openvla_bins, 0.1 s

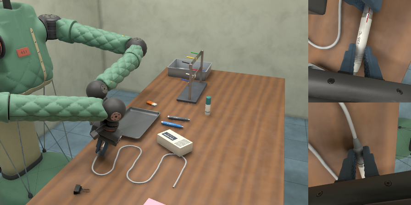R -211 192 1186, -32 80 51, -91 -41 8, 14. L -193 154 1256, 22 98 2, -90 20 38, 17. Camera 1530, -1 -89 -45

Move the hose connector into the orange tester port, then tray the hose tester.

127 129 127 127 126 128 1 129 127 129 130 128 127 0
